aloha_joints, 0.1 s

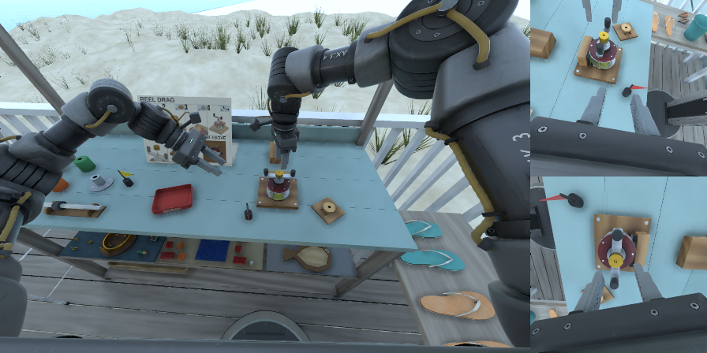R joints 119 -3 -128 75 -58 38 65, 587 -45 183, -1 0 -100, 97 25 -1, 46. L joints 80 43 -61 101 -75 22 -119, 529 150 206, -3 -71 -70, -100 4 0, 39. Torso joints 718. Base. Camera 131 2 575, 70 1 -72, 2 -100 0
[1.392, 0.748, -1.063, 1.759, -1.302, 0.381, -2.079, 0.36, 2.083, -0.057, -2.233, 1.316, -1.010, 0.669, 1.143, 0.42, 0.718, 0.000, 0.000, 0.000]

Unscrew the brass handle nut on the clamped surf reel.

[1.391, 0.748, -1.062, 1.761, -1.302, 0.381, -2.077, 0.36, 2.058, -0.065, -2.239, 1.304, -1.005, 0.647, 1.144, 0.42, 0.718, 0.000, 0.000, 0.001]
